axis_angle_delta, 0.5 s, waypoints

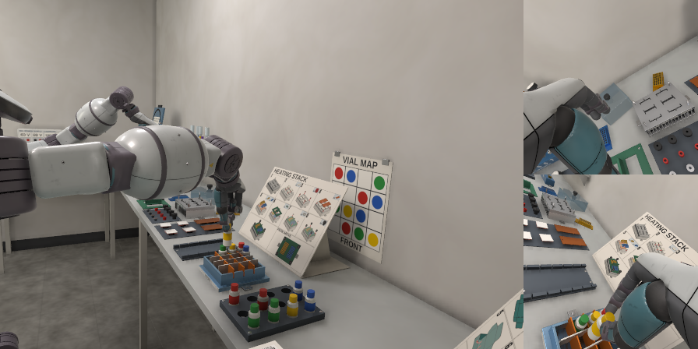R 724 -429 157, 7 10 -99, 77 63 12, 3, tips 21 41 153, 24 73 155, 9 55 79. L 716 339 287, 0 0 -100, -100 0 0, 119, tips 22 14 152, 30 -130 154, 6 -130 154. Base. Camera 268 -1270 458, 55 82 -16, 84 -55 5

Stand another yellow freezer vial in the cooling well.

right position: 0.1 0.2 -2.6; rotation: -0.29 0.96 0.06 0.2; gripper: 0.0; thumb: 0.2 1.1 -0.3; index: 0.1 -1.1 -0.3; middle: 0.0 0.0 0.0
left position: 0.0 0.0 0.0
base: 0.0 0.0 0.0
